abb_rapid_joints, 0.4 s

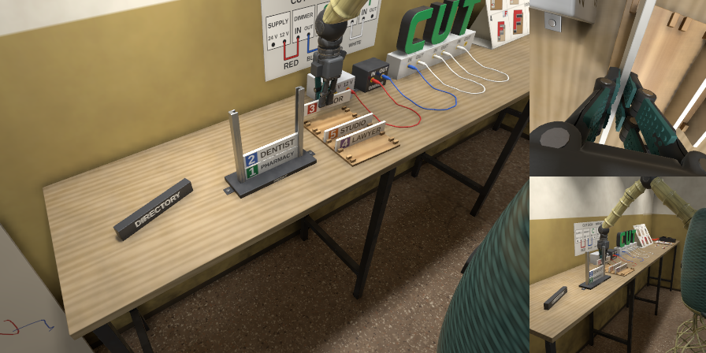R joints 135 9 -5 94 -4 -38 -87, 801 -356 79, 3 0 -100, -98 19 -3, 7. Torso joints 635. Base. Camera 161 385 613, 60 -45 -66, -64 -77 -5
MoveAbsJ [134.5,9.2,-5.5,94.0,-3.9,-38.3,-86.7], vmax, fine, tool0;
g_MoveTo 7.2;
Set_torso [634.7];
Set_base [0.0,0.0,0.0];

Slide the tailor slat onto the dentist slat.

MoveAbsJ [146.4,4.7,-4.5,108.0,-4.1,-17.9,-83.1], vmax, fine, tool0;
g_MoveTo 0.3;
